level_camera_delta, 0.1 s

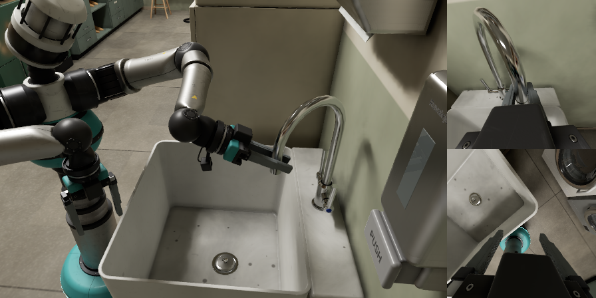R -284 562 510, 0 100 0, -77 0 -64, 80. L 132 434 554, 91 40 -3, -3 0 -100, 23. Camera 971, 0 58 81, 100 0 0

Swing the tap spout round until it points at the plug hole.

R500500501500500500500 L488500530500495500494
